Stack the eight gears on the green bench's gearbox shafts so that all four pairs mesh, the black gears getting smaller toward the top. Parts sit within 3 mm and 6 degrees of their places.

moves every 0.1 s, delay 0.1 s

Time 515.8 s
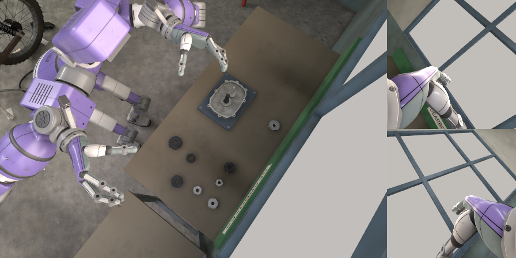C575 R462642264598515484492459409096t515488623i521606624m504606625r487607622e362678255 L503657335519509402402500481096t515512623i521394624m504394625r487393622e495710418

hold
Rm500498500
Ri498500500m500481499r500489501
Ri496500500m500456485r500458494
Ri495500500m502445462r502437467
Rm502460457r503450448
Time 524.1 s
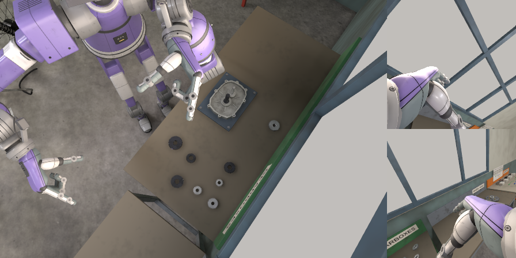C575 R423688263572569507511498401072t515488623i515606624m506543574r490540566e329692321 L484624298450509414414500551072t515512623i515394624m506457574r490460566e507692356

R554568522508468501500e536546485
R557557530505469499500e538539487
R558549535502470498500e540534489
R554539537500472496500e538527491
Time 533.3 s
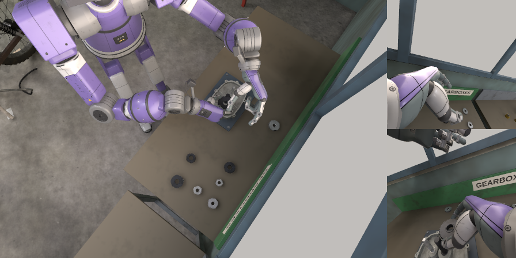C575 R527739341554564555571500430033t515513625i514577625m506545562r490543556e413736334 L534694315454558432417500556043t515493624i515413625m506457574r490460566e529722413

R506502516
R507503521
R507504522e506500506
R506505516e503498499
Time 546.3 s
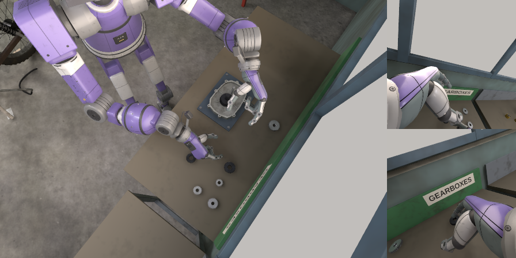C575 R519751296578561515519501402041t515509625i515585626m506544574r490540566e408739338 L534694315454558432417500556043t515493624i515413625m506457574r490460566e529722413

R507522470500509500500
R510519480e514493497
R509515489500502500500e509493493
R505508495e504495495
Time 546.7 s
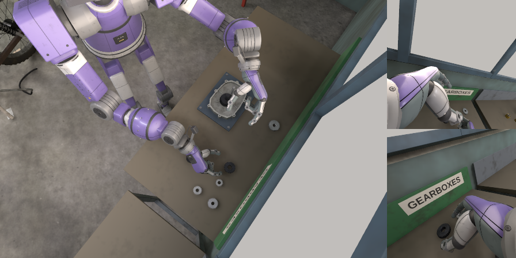C575 R522759285579560507507501400041t515509625i515585626m506544574r490540566e414737337 L534694315454558432417500556043t515493624i515413625m506457574r490460566e529722412

Re501498498
hold
hold
R508505498e506495496
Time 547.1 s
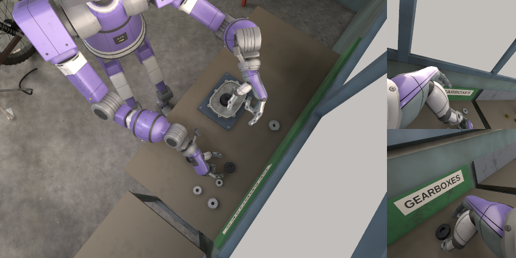C575 R523760284579560506507501400041t515509625i515585626m506544574r490540566e414736336 L534694315454558432417500556043t515493624i515413625m506457574r490460566e529722413

R515510497t500501500i500498500e513489493
R517510497e514487492
R514508498t501506500i501494500m500500499r500501499e513488493
R511508499t500502500i500498500m500500501r500501500e511490496
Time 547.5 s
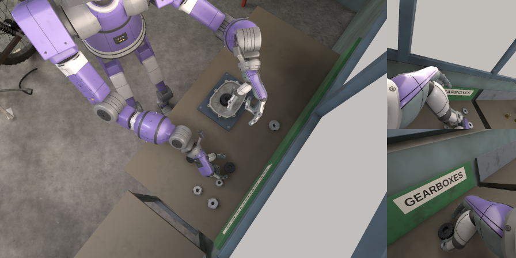C575 R529764283579560506507501400039t515509625i515584626m506544574r490540566e420731333 L534694315454558432417500556043t515493624i515413625m506457574r490460566e529722412

R509506500t500504500i500496500m500500499e510492498
R505505500t500500499m500500501r500500501e506495498
R502504500t500503500i500495500e502497498
Rt500504500i500495500e500499498
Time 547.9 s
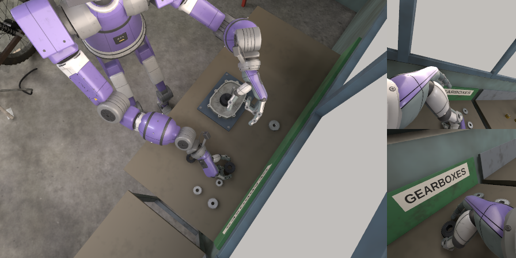C575 R532767283579560506507501400033t515513625i515580626m506544574r490541566e423729332 L534694315454558432417500556043t515493624i515413625m506457574r490460566e529722413

Rt500505500i500494500
Rt500504500i500494500
Rt500504500i500494500
Rt500501500i500498500
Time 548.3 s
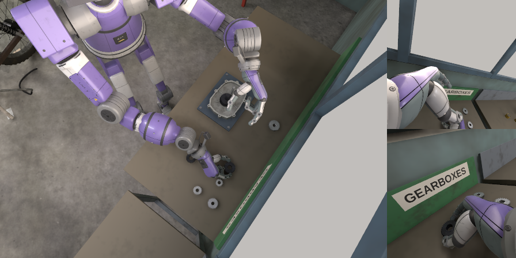C575 R532767283579560506507501400026t515517624i515574626m506543574r490541566e423729332 L534694315454558432417500556043t515493624i515413625m506457574r490460566e529722412

R500501500t500506499i500493498m500500499r500500499
Rt501511498i501488497m500500497r500500497
hold
Rt500513498i501488498m500500497r500500497
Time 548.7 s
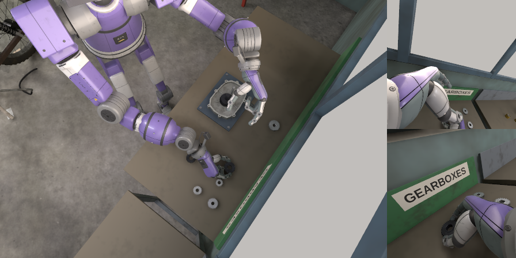C575 R532767283579561506507501400025t515518624i515572625m506544572r490541564e423729332 L534694315454558432417500556043t515493624i515413625m506457574r490460566e529722412

R500499500t500514497i501486497m500500497r500500497
R500497500m500500497e498497496
R500491501t501513498i502487497m500500497r500500497e495495491
R500482503500499499500t501508499i501492499m500500497e492494487
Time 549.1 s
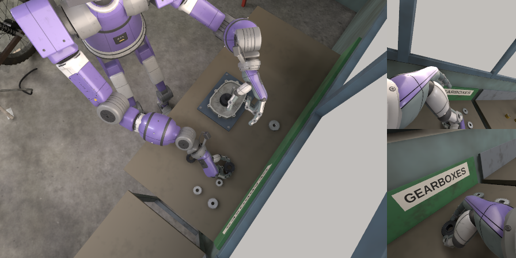C575 R532765283579561506506501400024t515519624i515572625m506544568r490541560e422728330 L534694315454558432417500556043t515493624i515413625m506457574r490460566e529722413

R500476510500496499500t501506499i501493499m500500497r500501497e488495484
R500472519500493500500t501508499i501492499m500500497e485496485
R500472530500490500500t501509499i501490498m500501498e484499488
R500471537500488500500t501511499i501489498m500501498r500501499e485499489
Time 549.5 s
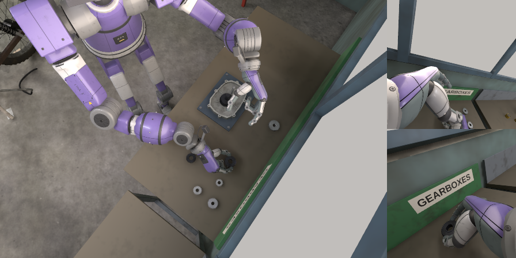C575 R532754291579560513516501401025t515518624i515572625m506544565r490542558e416726324 L534694315454557432417500556043t515493624i515413625m506457574r490460566e529722413

R499472540500487500500t501512498i501488497r500501499e487497490
R500473542500486500500t502514498i502486497r500501499e490495490
R500476543500486500500t501515497i502485497r500501499e493495492
R500481545500486500500m500500499e495497494
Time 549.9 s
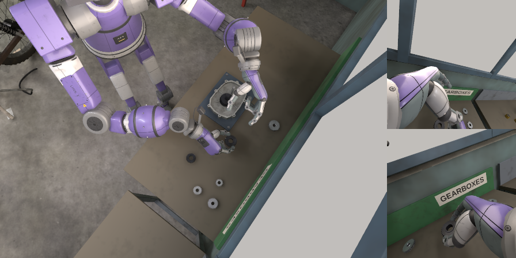C575 R531744307575560526532500405025t515518624i515571625m506545564r490543557e412725321 L534694315454557432417500556043t515493624i515413625m506457574r490460566e529722413

R501485547500485500500
R500491547500485500500
R500495548500486499500
R500501548500486500500e502501503
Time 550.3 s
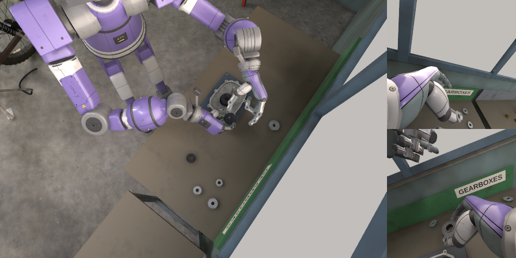C575 R531739328568560541551500414025t515519624i515572625m506545563r490543556e411725320 L534694315454558432417500556043t515493624i515413625m506457574r490460566e529722413

R501503546500487500500e504500502
R501503541500489500500e505501503
R500503531501491500500
R500501520501494500500
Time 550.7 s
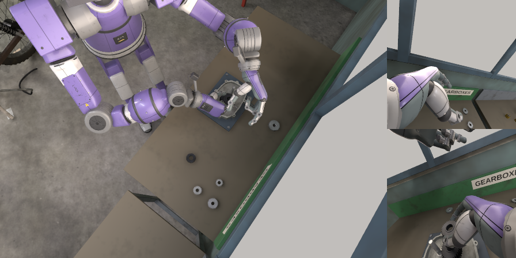C575 R530740348560560552566500425025t515519624i515572625m506545563r490543556e413726321 L534694315454558432417500556043t515493624i515413625m506457574r490460566e529722413

R500501509
R500500503500499500500
hold
hold
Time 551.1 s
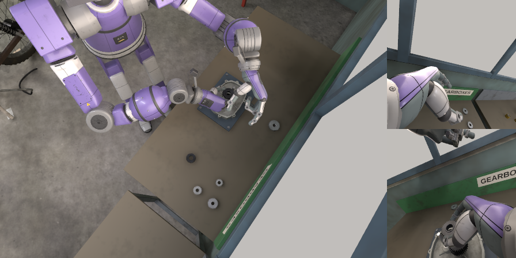C575 R530740352558560555569500427025t515519624i515572625m506545563r490543556e414726322 L534694315454558432417500556043t515493624i515413625m506457574r490460566e529722412

R500504499
R501507500
R501509500
R501508500
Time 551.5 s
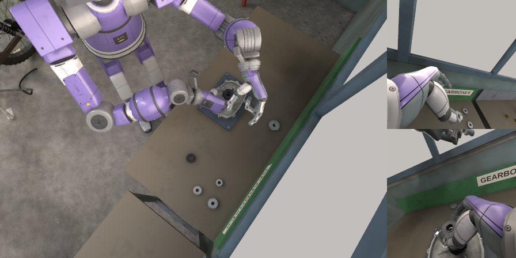C575 R530743352558560555569500427025t515519624i515572625m506545563r490543556e414727323 L534694315454558432417500556043t515493624i515413625m506457574r490460566e529722412

R500512500
R500516500
R500516500
R500514500t501512498i502489498
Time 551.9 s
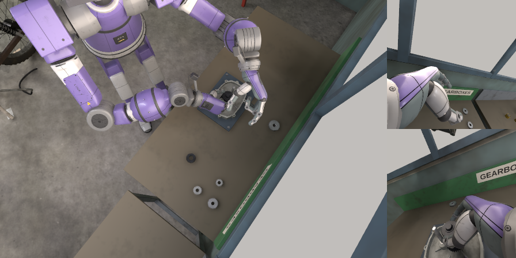C575 R530748352558560555569500427025t515518624i515571625m506545563r490543556e413729324 L534694315454558432417500556043t515493624i515413625m506457574r490460566e529722412

R500509500t500504500i500496500
R500504500t500499500i500501500
Rt500499500i500501500
Rt500498500i500502500
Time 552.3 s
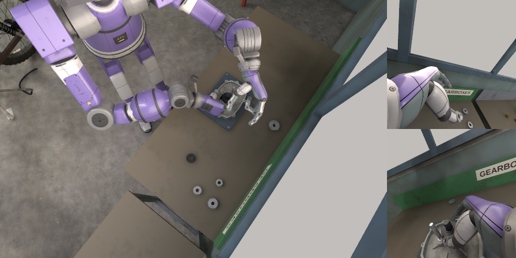C575 R530751352558560555569500427027t514516624i514573626m506545563r490543556e412730326 L534694315454558432417500556043t515493624i515413625m506457574r490460566e529722412

Rt500498500i500502500
Rt501495500i500507500m500500502r500499501
Ri500507500m500499506r500498505
Rt500499500r500497507
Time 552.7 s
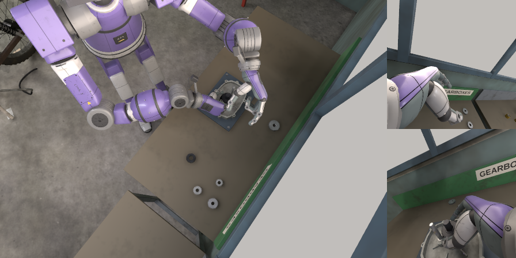C575 R530751352558560555569500427035t515512624i515579626m506544565r490542558e412730326 L534694315454558432417500556043t515493624i515413625m506457574r490460566e529722412

R500499500t500501500m500500506r500498506
R498493498t500501500m500500506r500499505e499495494
R495484496e497492490
R489477490m500500503e492490485
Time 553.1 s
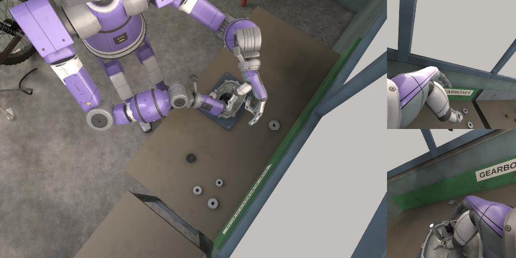C575 R529748351558560555569500427035t515513624i515581626m506544573r490540565e412728324 L534694315454557432417500556043t515493624i515413625m506457574r490460566e529722413

R484474485t500499500i500502500e486489482
R477482477500503500500e477493484
R470492469500507500500e468498487
R466502466500509501500e463502492
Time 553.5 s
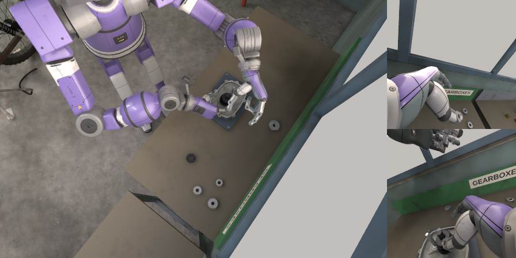C575 R521740343560560553566500425036t515512624i514582626m506544574r490540565e406725318 L534694315454557432417500556043t515493624i515413625m506457574r490460566e529722413

R465507465500510501500e462504496
R467510466500510500500e463504499
R467511466500511500500e464503501
R466511465500511501500e465501502
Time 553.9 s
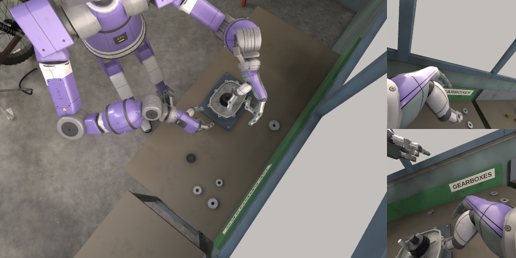C575 R507743327567561543554501416036t515512624i514583626m506544574r490540565e390727315 L534694315454557432417500556043t515493624i515413625m506457574r490460566e529722413

R467511465499510501500e467499502
R467511465499510501500e468498503
R467511465500511501500e469497504
R467511465500511500500e471497505
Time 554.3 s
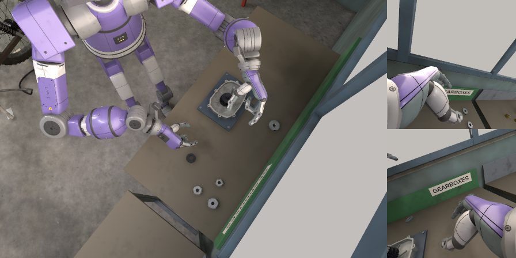C575 R491749308573562530537501407036t515512624i514583626m506544574r490540565e371726316 L534694315454557432417500556043t515493624i515413625m506457574r490460566e529722413

R469512466500510500500e474497505
R479517469500509501500e486500505
R492523472500507501500
R502522480
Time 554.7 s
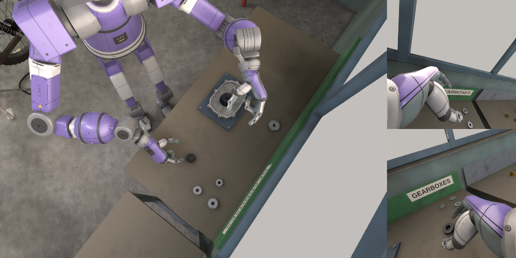C575 R482756294575562520525501403036t515512624i514583626m506544574r490540565e365726318 L534694315454558432417500556043t515493624i515413625m506457574r490460566e529722413

R507516490
R506508497
hold
hold
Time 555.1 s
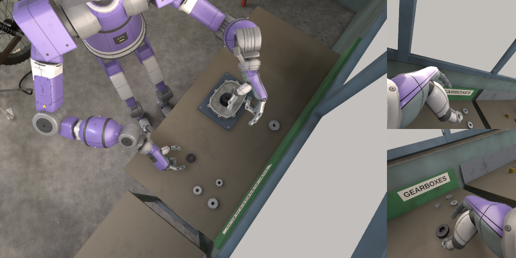C575 R484761291575563520524501403036t515512624i514583626m506544574r490540565e367727319 L534694315454558432417500556043t515493624i515413625m506457574r490460566e529722413

hold
R508505499
R515510499t500502500i500498500
R516511500t501503500i501498500
R514509501t501508499i501493499m500500498r500500499
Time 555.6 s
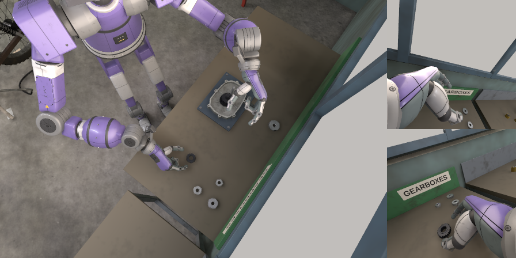C575 R487763291576563520524501403036t515512624i514582626m506544574r490540565e371729320 L534694315454558432417500556043t515493624i515413625m506457574r490460566e529722413

R512507501t500500501i500500499m500500501r500500501
R509505502t500504500i500495500m500500499r500501500
R505505501t500501500i500498500m500500501r500500501
R502505500t500504500i500495501
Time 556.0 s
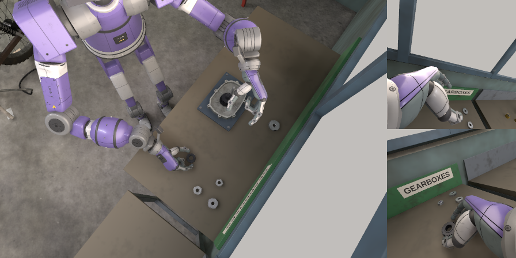C575 R493766292575563520524501403029t515517625i515577625m506544574r490540566e377732321 L534694315454558432417500556043t515493624i515413625m506457574r490460566e529722413

Rt500504500i500495500
Ri500495500
Rt500504500i500494500
Rt499504500i499495500
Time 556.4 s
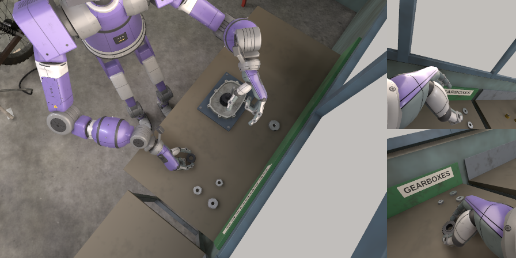C575 R493767292576563519524501403022t516521625i516572626m506544574r490540566e377732321 L534694315454558432417500556043t515493624i515413625m506457574r490460566e529722413

Rt499500500i499499500
Rt500505499i500494498m500500499r500500499
Rt500510498i501489497m500500497r500500497
Rt501513497i502486497
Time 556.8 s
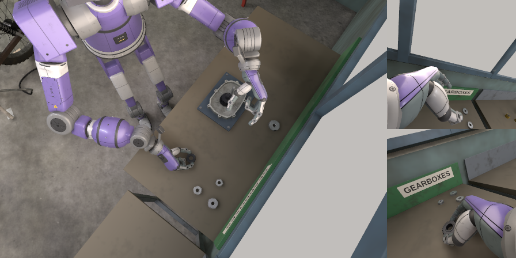C575 R493767292576563519524501403020t516522625i515570625m506544574r490540566e377732321 L534694315454558432417500556043t515493624i515413625m506457574r490460566e529722413

Ri501488497m500500497r500500497
R500500500t500513497i501487497m500500497r500500497
R500497500m500500497r500500497
R500491501m500500497r500500497e498496496
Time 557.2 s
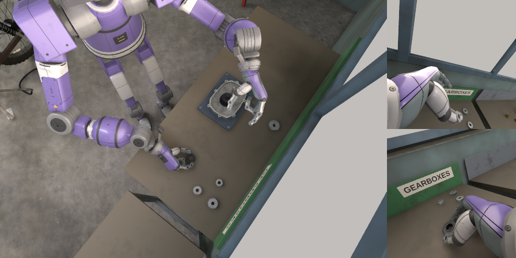C575 R493767292575563519524501403019t515523624i515570625m506544569r490540561e377732321 L534694315454558432417500556043t515493624i515413625m506457574r490460566e529722413

R502483503t500509498i501491498m500500497r500501497e499494493
R506476509500498500500t501505499i501495499m500500497e501492491
R512472517500495499500t501506499i501494499m500501498r500501499e505491490
R518471525500492500500t501508499i501492499m500501498r500501499e510492491
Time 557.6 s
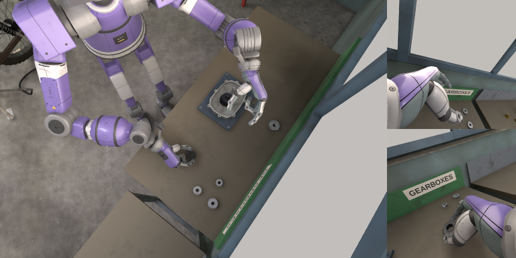C575 R495757296575562522527501404020t515522624i515570625m506544565r490541558e378729318 L534694315454557432417500556043t515493624i515413625m506457574r490460566e529722412

R522471532500490500500t501510498i501491498e516493491
R523473535500489500500t501511498i501490498r500501499e519493491
R524474535500489500500t501512498i502488498m500500499r500501499e521492492
R525476537500489500500t501513497i502487497r500501499e525493494
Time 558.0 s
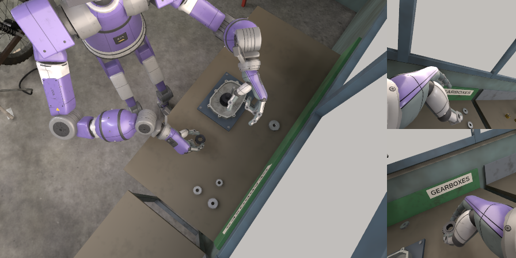C575 R505745311571563533542501409020t515522624i515570625m506545564r490542557e386726314 L534694315454558432417500556043t515493624i515413625m506457574r490460566e529722413

R526480538500489500500e527495497
R527486540500489500500m500500499e529497500
R528491540500489499500r500500499e530497502
R528497541500489499500e531499505
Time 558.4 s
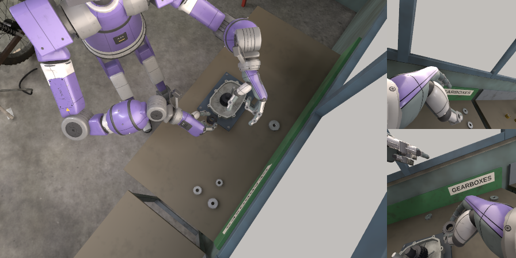C575 R515739327565563543554500416020t515522624i515570625m507545563r490543556e395724314 L534694315454558432417500556043t515493624i515413625m506457574r490460566e529722413

R527501541500490500500e531500508
R526502538500491500500
R524503535500491500500
R518503526500493500500
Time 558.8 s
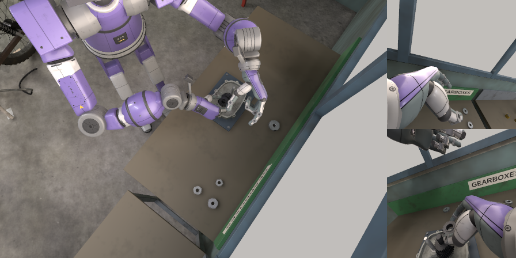C575 R526739345558562552566500425020t515522624i515570625m507545563r490543555e408724318 L534694315454558432417500556043t515493624i515413625m506457574r490460566e529722412

R511501517500496500500
R505500508
hold
hold
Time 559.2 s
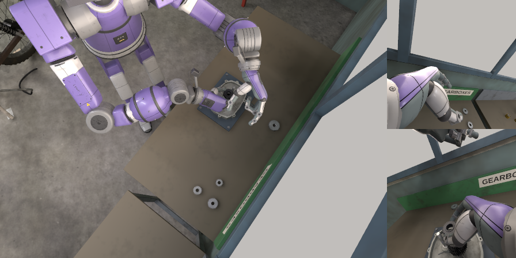C575 R530740352555563555570500429020t515522624i515570625m507545563r490543555e415724321 L534694315454558432417500556043t515493624i515413625m506457574r490460566e529722412

hold
R500504500
R500508501
R500510501
R500510500
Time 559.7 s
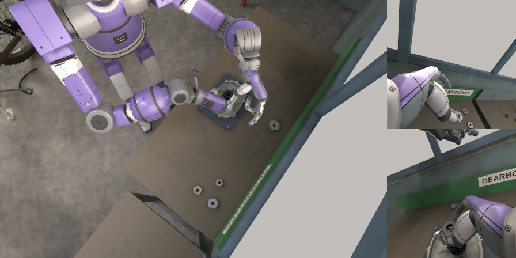C575 R530742352555562555570500429020t515522624i515570625m507545563r490543555e414725322 L534694315454558432417500556043t515493624i515413625m506457574r490460566e529722413

R500512500e498502501
R500513500t501510498i501491498
R500509499t500503500i500497500
R500505500t500499500i500501500
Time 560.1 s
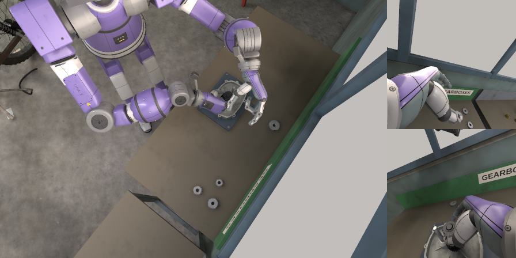C575 R530747352555562555570500429020t515522624i515569625m507545563r490543555e414726322 L534694315454558432417500556043t515493624i515413625m506457574r490460566e529722413

Rt500499500i500501500
Rt500499500i500502500
Rt500498500i500502500
Rt500495500i500506500m500500502r500499502
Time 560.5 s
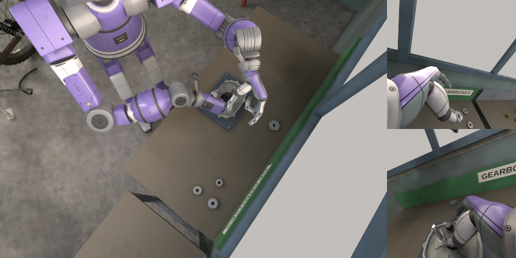C575 R530748352555562555570500429023t515520624i515572626m507545563r490543555e414727323 L534694315454558432417500556043t515493624i515413625m506457574r490460566e529722412

Rm500499506r500499505
Rt500498500m500498507r500497506
Rm500499507r500498506
R498494498m500500505r500499505
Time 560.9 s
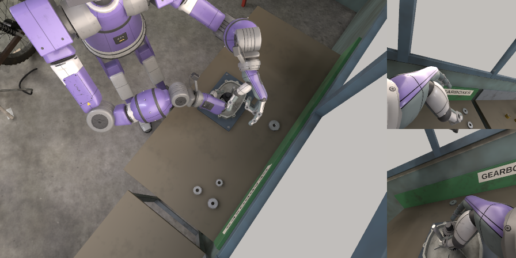C575 R530748352555562555570500429029t515516624i515577626m507543568r490541560e414727323 L534694315454558432417500556043t515493624i515413625m506457574r490460566e529722413

R495486495m500501504r500500504
R489480489
R483478482
R477481476500504499500e477492483
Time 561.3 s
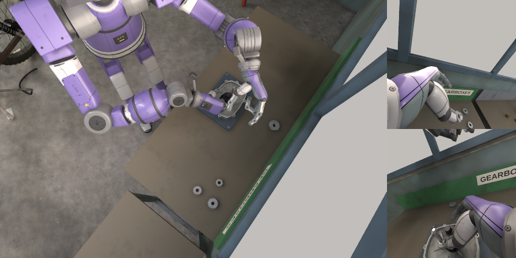C575 R528743349555562555570500429029t515516624i515577626m507544574r490540566e412725320 L534694315454557432417500556043t515493624i515413625m506457574r490460566e529722413

R473488471500510499500
R470493468500514499500
R468495466501515499500
R467495463501517499500e467505500
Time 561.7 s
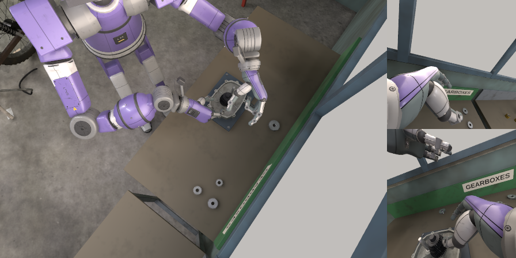C575 R517737337563562547560499420029t515516624i515577626m507544574r490540566e400725315 L534694315454557432417500556043t515493624i515413625m506457574r490460566e529722413

R467496462501517499500e469503500
R467496463500517499500e470503501
R468496464500517499500e473502502
R468495463500517499500
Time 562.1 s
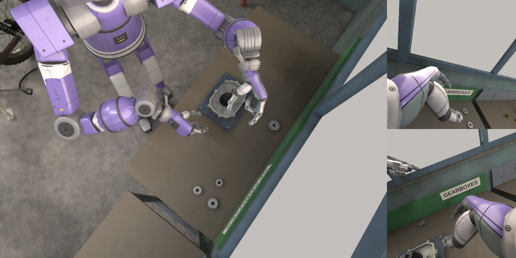C575 R501734317575560528535499406030t515516624i515577626m507544574r490540566e383727315 L534694315454557432417500556043t515493624i515413625m506457574r490460566e529722413

R468496464500517499500
R468496464501517499500
R469496463501517499500e480497501
R469496463500517499500e482495500
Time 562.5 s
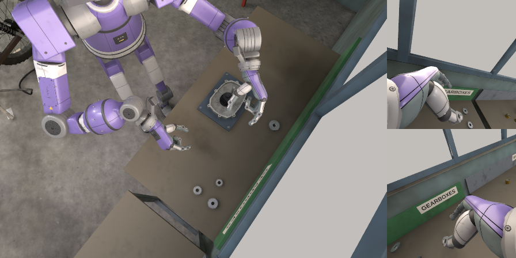C575 R489733302580559511513500401030t515516624i515577626m507544574r490540566e375727317 L534694315454557432417500556043t515493624i515413625m506457574r490460566e529722413

R469496464500517499500e484496501
R469495465500516499500e486496501
R473496468500515500500e489497501
R478497474500512500500e493497500
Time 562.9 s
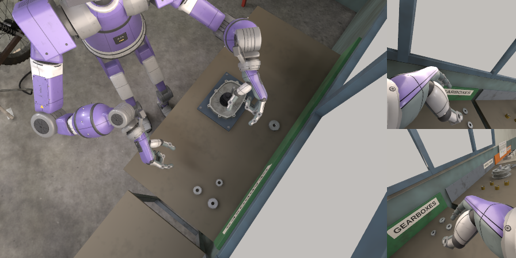C575 R476731285581557491488500401029t515516624i515577626m507544574r490540566e367725317 L534694315454557432417500556043t515493624i515413625m506457574r490460566e529722413

R485498483500508499500e495498500
R492499491500505500500
hold
R500500499
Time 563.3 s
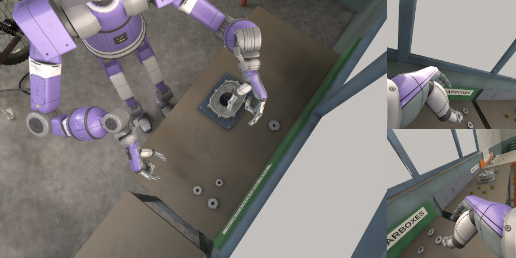C575 R468729276579557480475501403029t515516624i515577626m507544574r490540566e365724317 L534694315454558432417500556043t515493624i515413625m506457574r490460566e529722412

hold
hold
L500502499500499501500
L500508494502497502500
L498518486505494503500e497501492
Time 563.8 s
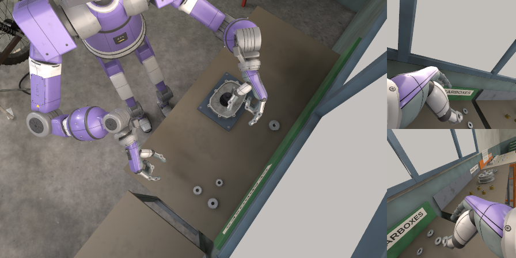C575 R468730276579557480475500403029t515516624i515577626m507544574r490540566e365724317 L534694315454557432417500556043t515493624i515413625m506457574r490460566e528723412

L497529478508489505500e495502487
L494537473509485505500e492505482
L491542470509482504500e489506478
L487542470508480502500e487505476
